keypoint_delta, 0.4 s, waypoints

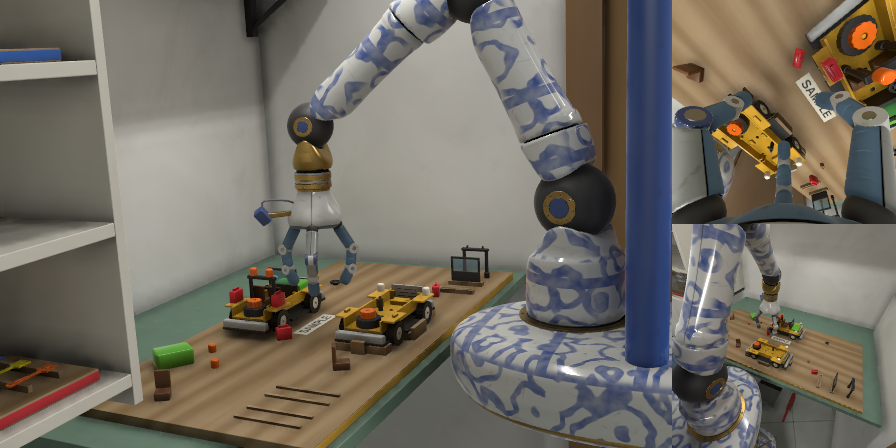R -52 360 1350, -2 100 -4, 9 4 99, 80, tips 0 -49 147, 42 24 146, -42 24 146. Base. Camera 471, -1 20 98, 100 6 0

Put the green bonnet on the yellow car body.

R364504432537502502470497506t500500500i500500500m500500500 B500500500
